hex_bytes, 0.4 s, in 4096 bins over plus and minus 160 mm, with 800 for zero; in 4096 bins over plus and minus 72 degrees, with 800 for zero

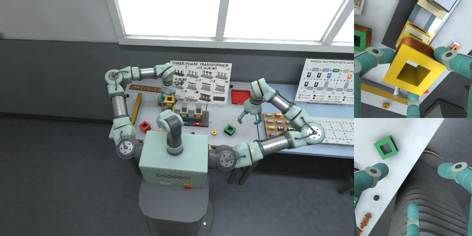R 358 925 661, 0 100 0, -10 0 -100, 72, tips 0 -44 147, 38 22 146, -38 22 147. L -81 987 865, 1 100 0, 80 -1 -60, 59, tips 0 39 146, 29 -17 146, -34 -19 146. Base. Camera 1175, -3 81 59, 100 3 0

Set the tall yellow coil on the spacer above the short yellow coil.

8008008008008008007D48008008008008008008008008007FE7F08687FB80A800AFC8008008008117F4804800800800800800800
